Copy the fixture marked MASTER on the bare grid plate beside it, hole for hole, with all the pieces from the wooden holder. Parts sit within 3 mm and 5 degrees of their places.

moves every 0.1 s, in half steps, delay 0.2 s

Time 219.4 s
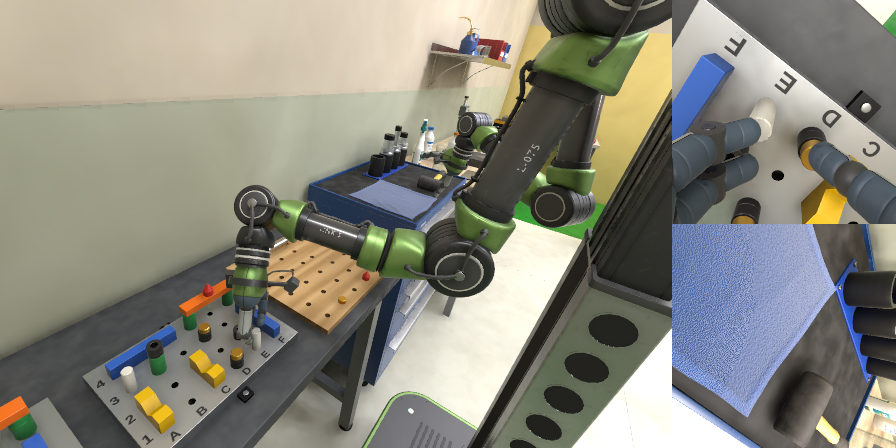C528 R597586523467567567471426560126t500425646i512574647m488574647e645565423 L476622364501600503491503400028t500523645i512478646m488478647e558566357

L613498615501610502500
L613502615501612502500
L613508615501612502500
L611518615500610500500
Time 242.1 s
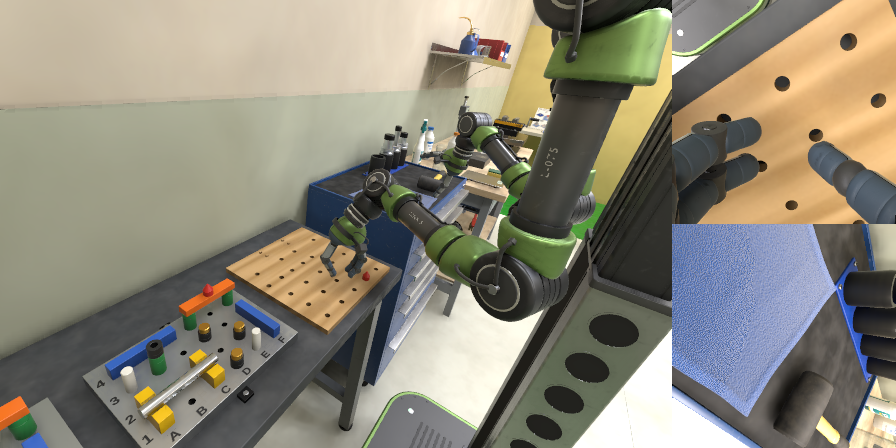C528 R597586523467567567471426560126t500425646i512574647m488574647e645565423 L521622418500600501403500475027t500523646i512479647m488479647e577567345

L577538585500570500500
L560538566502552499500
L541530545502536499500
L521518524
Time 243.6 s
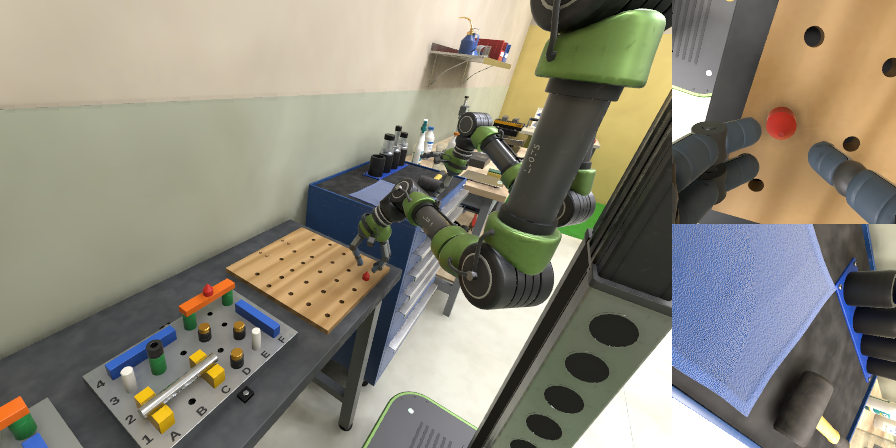C528 R597586523467567567471426560126t500425646i512574647m488574647e645565423 L539630438500600500405500533027t500523646i512479647m488479647e574567348

L501510497
L501522497
L501536497501500502500
L501542497
L502540499
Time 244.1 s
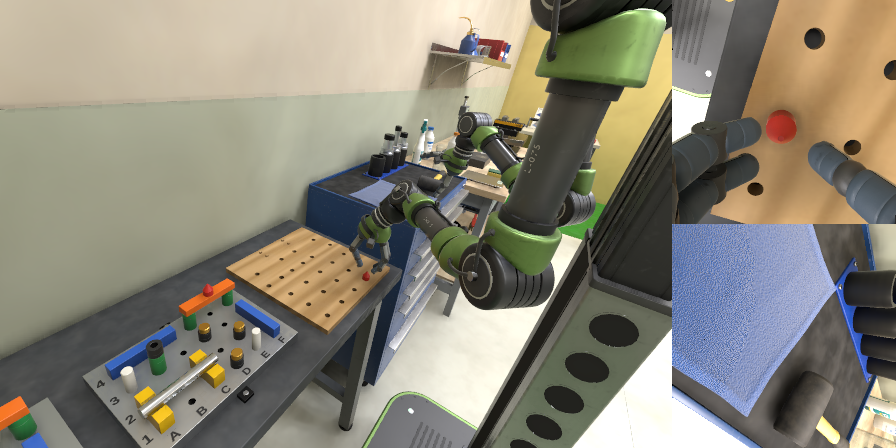C528 R597586523467567567471426560126t500425646i512574647m488574647e645565423 L539631438500600500405500533027t500523646i512479647m488479647e574567348

L502534499
hold
L501510497
Lm500499500
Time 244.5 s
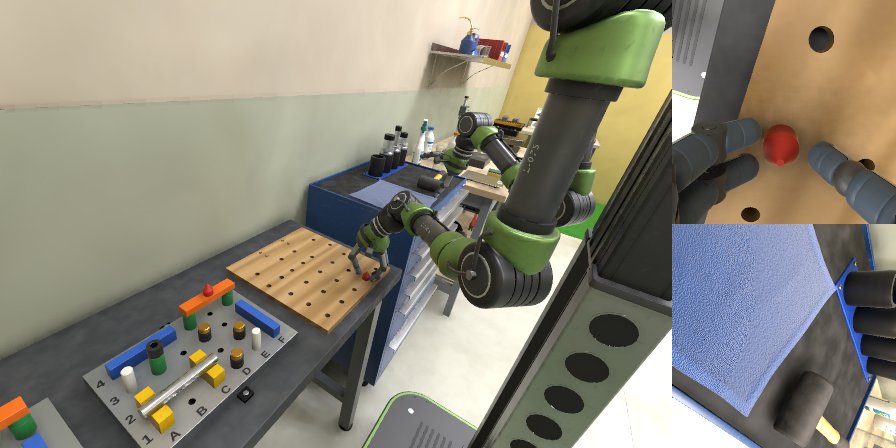C528 R597586523467567567471426560126t500425646i512574647m488574647e645565423 L539638438500600500405500533027t500523646i512479647m488479647e574567349

Li500499500
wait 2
Lt500495500i500505500m500505500
hold
Lt500495500
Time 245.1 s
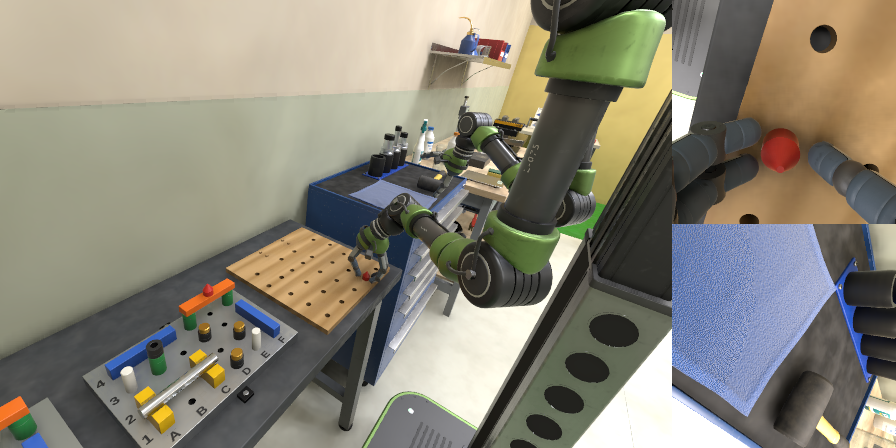C528 R597586523467567567471426560126t500425646i512574647m488574647e645565423 L539639438500600500405500533026t500522646i512479647m488479647e574567349

Lt500495500i500505500m500505500
Lt500495500i500505500m500505500
Lt500495500i500505500m500505500
Lt500498500i500501500m500501500
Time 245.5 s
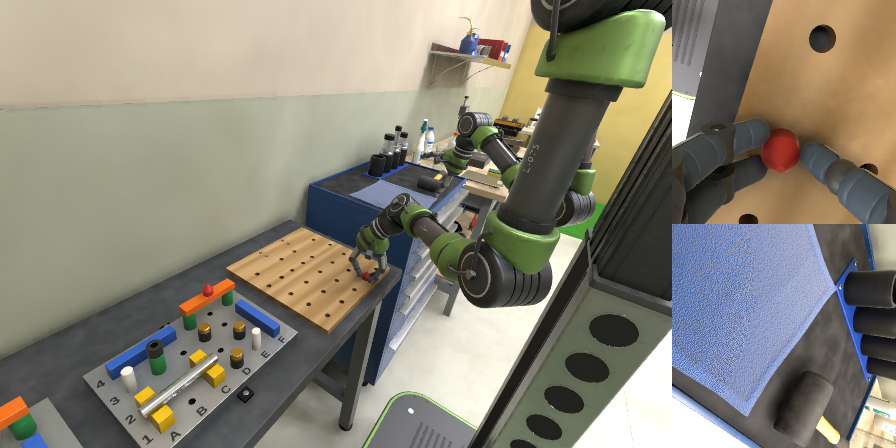C528 R597586523467567567471426560126t500425646i512574647m488574647e645565423 L539639438499600500405499533016t500517646i512484647m488484647e574567349

Lt500495498i500503499m500503499
Lt500491496i500506497m500506497
Lt500489495i500508497m500507497
Lt500491496
Lt500491497m500508498
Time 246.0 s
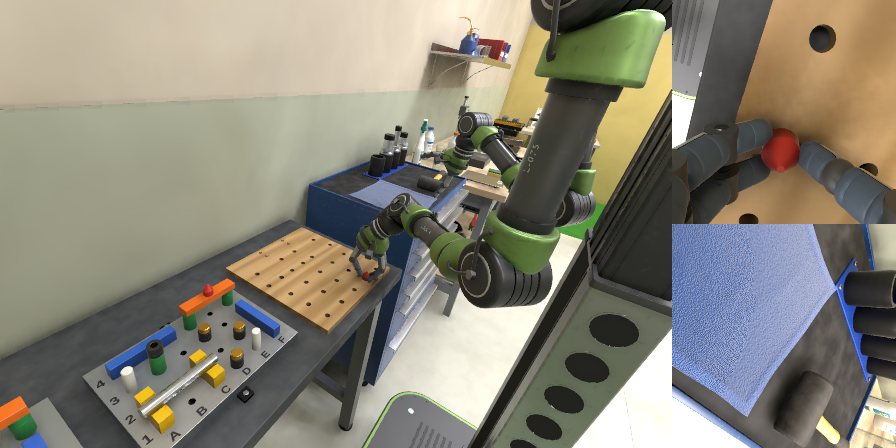C528 R597586523467567567471426560126t500425646i512574647m488574647e645565423 L539639438499600500405499533013t500516645i512485647m488486647e574567349

hold
hold
L501490497
L501476497
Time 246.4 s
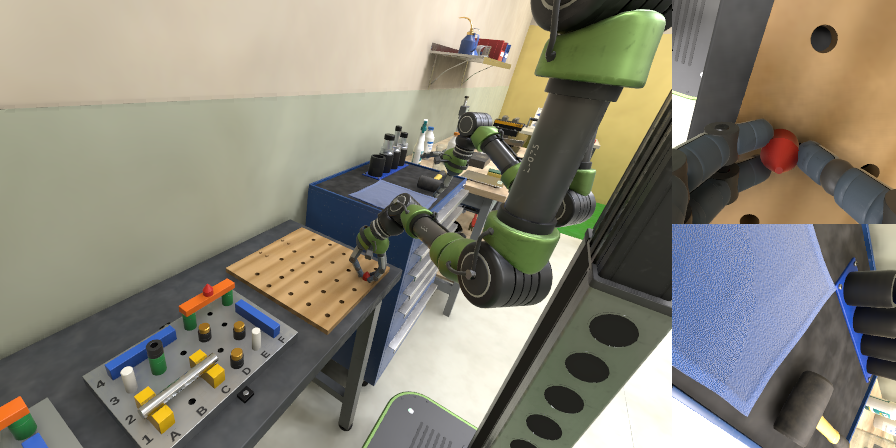C528 R597586523467567567471426560126t500425646i512574647m488574647e645565423 L539639438500600500405500533012t500515645i512485646m488486646e574567349

L499450498
L499428496
L490410491500498500500
L478404480500492500500
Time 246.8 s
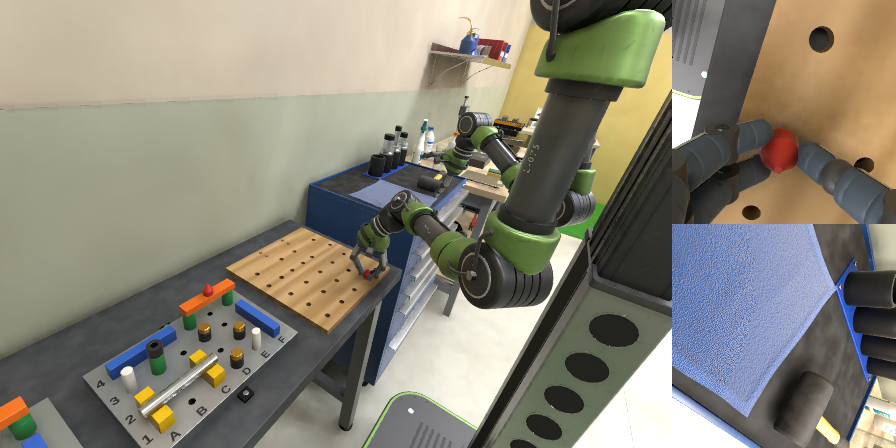C528 R597586524467567567471426560126t500425646i512574647m488574647e645565423 L539634438500600500405500533012t500515645i512485646m488486647e574567348

L454408459500482500500
L429416438499474498500
L404440415499466498500
L391462403499460498500
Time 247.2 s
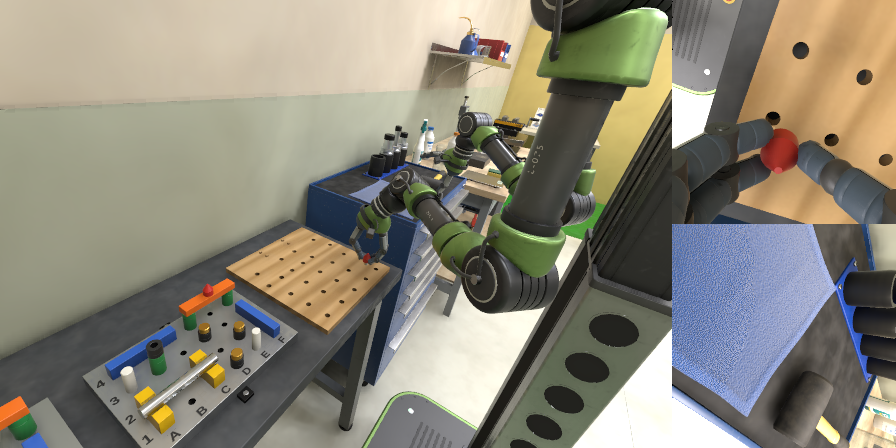C528 R597586524467567567471426560126t500425646i512574647m488574647e645565423 L534618434500600500404500527012t500515645i512485646m488486647e575567346

L382482396498458501500
L379492394498456501500
L377498393498456501500
L377500393498456501500
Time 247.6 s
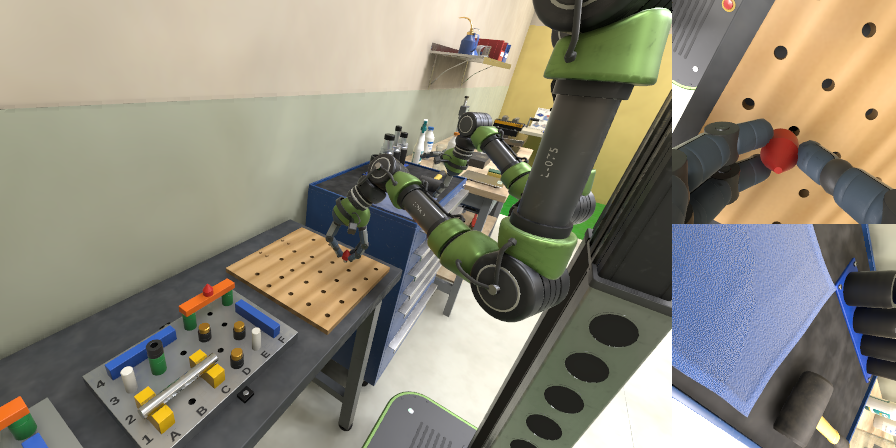C528 R597586523467567567471426560126t500425646i512574647m488574647e645565423 L518612420501600501400501507012t500515645i512485646m488486647e578567345

L377500393498456501500
L378500395499456503500
L377500393499456503500
L377500393498456501500
